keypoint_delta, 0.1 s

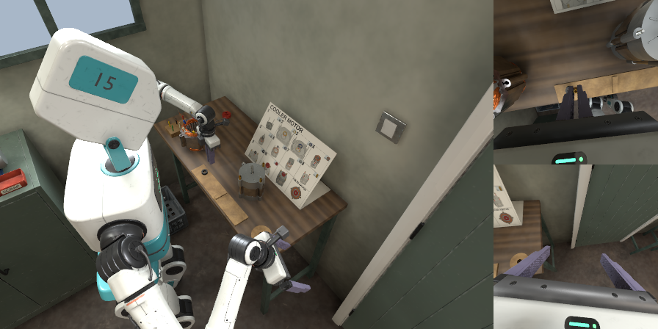R 144 870 390, 58 79 19, 32 0 -95, 128. L -163 1007 958, 0 100 0, 55 0 -84, 9. Camera 1891, 0 73 68, 100 0 0

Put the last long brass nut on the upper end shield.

R500500500 L539474488501499512500500487
